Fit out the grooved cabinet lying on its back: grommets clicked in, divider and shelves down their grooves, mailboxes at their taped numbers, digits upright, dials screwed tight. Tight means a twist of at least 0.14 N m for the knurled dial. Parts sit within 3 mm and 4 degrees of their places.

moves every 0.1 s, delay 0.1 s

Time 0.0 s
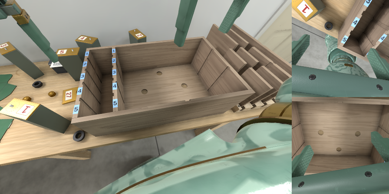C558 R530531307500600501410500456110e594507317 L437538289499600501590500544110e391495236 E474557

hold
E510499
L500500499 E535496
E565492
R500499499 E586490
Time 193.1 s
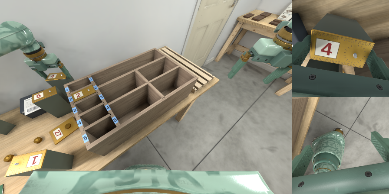C555 R594571319500600500598500480110e633532260 L382599350500600499599500516098e380539279 E500554

L501450500
L501445500
L501444500e504474502
L500445500e506473503
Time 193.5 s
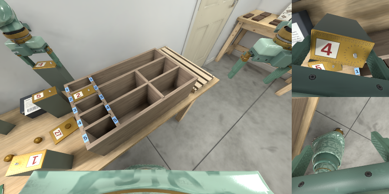C555 R594571319500600500598500480110e633532260 L382578350500600499599500516098e381530279 E500554

L500444500
L501449500
L501454500
L500468500
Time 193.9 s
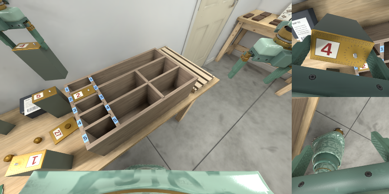C555 R594571319500600500598500480110e633532260 L382559350500600499599500516098e383522280 E500554

L500483500
hold
hold
hold
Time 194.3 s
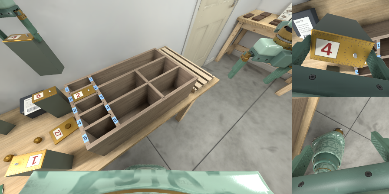C555 R594571319500600500598500480110e633532260 L382553351500600500599500516098e386518282 E500554

hold
hold
L500499498
hold
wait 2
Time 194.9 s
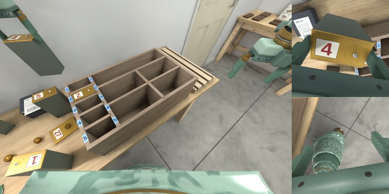C555 R594571319500600500598500480110e633532260 L382553350500600500599500516098e385518281 E500554

hold
B494503500
B485508500
B474514500
L498496495 B465518501
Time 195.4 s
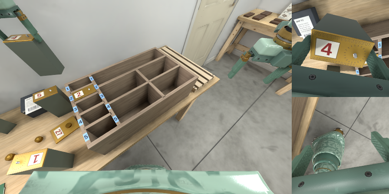C555 R594571319500600499598500480110e633532259 L382553350500600499599500516098e385518280 E500554

B458522501
B454525501
B452526501
B452525501
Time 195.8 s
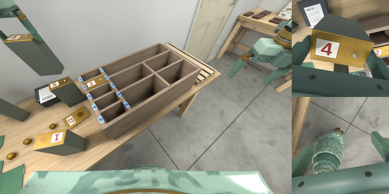C555 R594571319500600500598500480110e632532258 L382553350500600500599500516098e384518279 E500554

B455524501
B460521500
B468517500
B478512500
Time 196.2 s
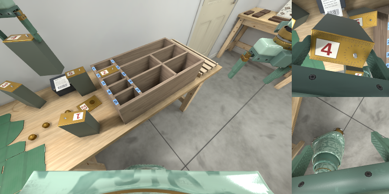C555 R594571319500600500598500480110e633532261 L382553350500600500599500516098e386518282 E500554

B489506500
hold
hold
hold
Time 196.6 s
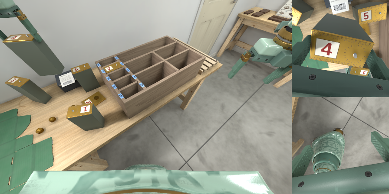C555 R594571319500600500598500480110e633532260 L382553350500600500599500516098e385518281 E500554

hold
hold
hold
hold
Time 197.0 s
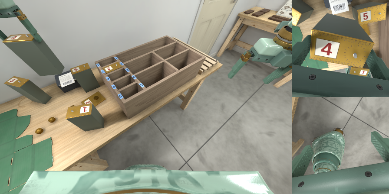C555 R594571319500600500598500480110e633532260 L382553350500600500599500516098e385518281 E500554

hold
hold
L512497498500498500500
L525497497500497500500
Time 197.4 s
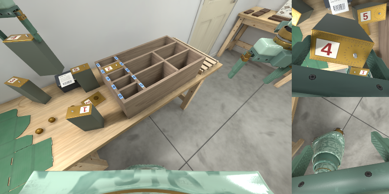C555 R594571319500600500598500480110e633532260 L384553350500600500599500517098e385518281 E500554

L537496495500495500500
L545495494500494500500
L549495494500494500500
L551496494500493499500
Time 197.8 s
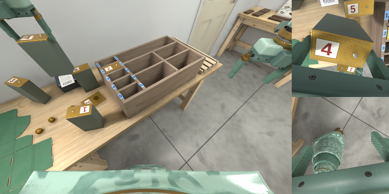C555 R594571319500600500598500480110e633532260 L402552348500600500597500525098e386515281 E500554

L551496494500493499500
L551495494500493500500
L551495494500493500500
L552496494500493500500
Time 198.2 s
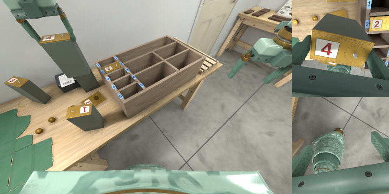C555 R594571319500600500598500480110e633532260 L421551347500600500594500534098e390512283 E500554

L551496494500494500500
L551496494500494500500
L550496494500493499500
L551496494500493499500
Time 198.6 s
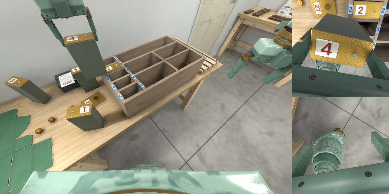C555 R594571319500600500598500480110e633532260 L445550344500600500589500545098e401506289 E500554

L551496494500493500500
L550496494500493500500
L547501494500493500500
L539507495500493500500
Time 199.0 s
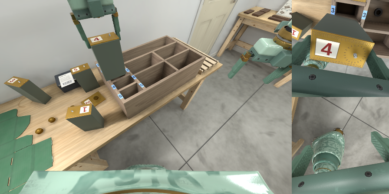C555 R594571319500600500598500480110e633532260 L467550342500600500584500554098e414501294 E500554

L524514497500495500500
L510516498501496500500
L501511499
hold
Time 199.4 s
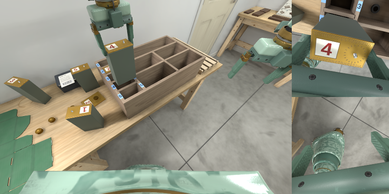C555 R594571319500600500598500480110e633532260 L474556342500600501580500559098e419502295 E500554

hold
hold
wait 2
L499498500
L499498500
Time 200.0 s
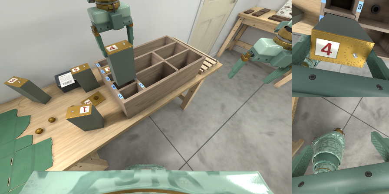C555 R594571319500600500598500480110e633532260 L473556342500600500580500559098e418503296 E500554

L499498499
hold
hold
L498501496
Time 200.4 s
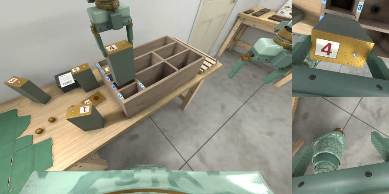C555 R594571319500600500598500480110e633532260 L473556342500600500580500559098e418503296 E500554

L496505494
L497507495
L498507497
L499507498
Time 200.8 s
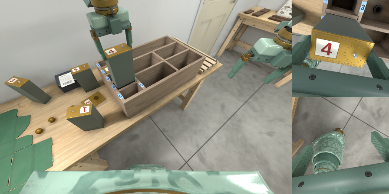C555 R594571319500600500598500480110e633532260 L472559341500600501580500559098e416504295 E500554

L500507499
L500504499
hold
hold
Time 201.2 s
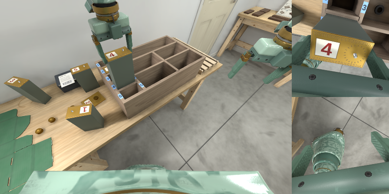C555 R594571319500600500598500480110e633532260 L472562340500600500580500559098e415505296 E500554

hold
L500510499
L500523499
L500532500
L500534500
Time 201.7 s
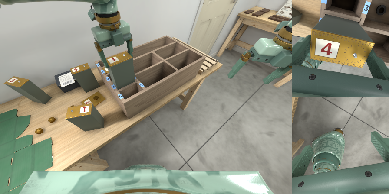C555 R594571319500600500598500480110e633532260 L472569340500600501580500559098e415508297 E500554

L500535498
L499535498
L499533499
L500529499
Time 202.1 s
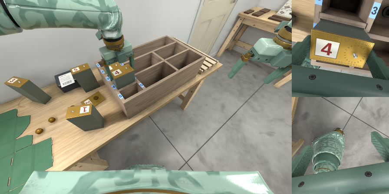C555 R594571319500600500598500480110e633532260 L472585340500600501581500559098e414517300 E500554

L500522499
L500515499
L500510499
L500507499
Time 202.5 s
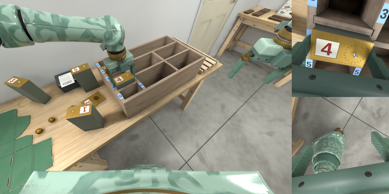C555 R594571319500600500598500480110e633532260 L472595340500600500580500559098e414523301 E500554

L500503499
hold
hold
L500498499500500499509
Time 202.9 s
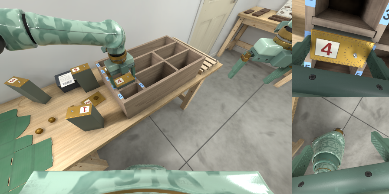C555 R594571319500600500598500480110e633532260 L472597340500600500581500559098e414524302 E500554

hold
L500498499500500500509
hold
L502498497
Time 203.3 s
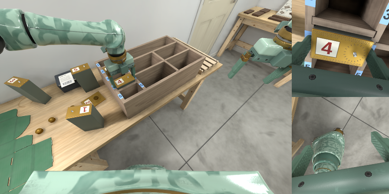C555 R594571319500600500598500480110e633532260 L472597340500600500581500559098e414524302 E500554

L504498494
L505499492
L506500491
L506499490500500500509
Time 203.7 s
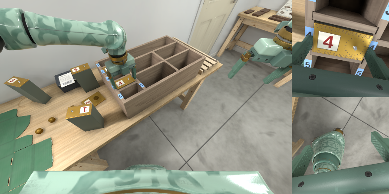C555 R594571319500600500598500480110e633532260 L473597338500600500580500559098e414524301 E500554

L506499491
L504499493
L502499496
L500500498
